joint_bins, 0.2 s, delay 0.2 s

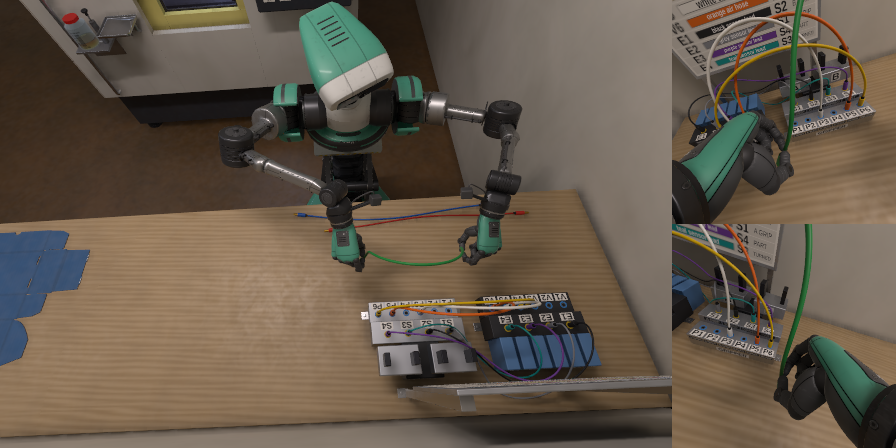R joints 132 26 -101 88 -95 63 -98, 626 15 156, 4 36 -93, 99 -14 -1, 0, tips 19 37 107, 19 53 108, 7 45 62, -10 44 56, -22 42 50. L joints 126 66 -93 92 94 -65 42, 623 289 158, 5 -37 -93, -99 -14 0, 0, tips 18 -38 107, 20 -53 109, 6 -45 63, -10 -43 56, -22 -42 51. Torso joints 155. Base. Camera 933 -32 1003, -45 -3 -89, 4 100 -5

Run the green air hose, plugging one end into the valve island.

128 126 128 127 128 129 128 0 128 128 128 128 128 128 128 128 128 128 128 128 128 128 128 128 128 128 127 129 128 127 0 128 128 128 128 128 128 128 128 128 128 128 128 128 128 128 128 128 128 128
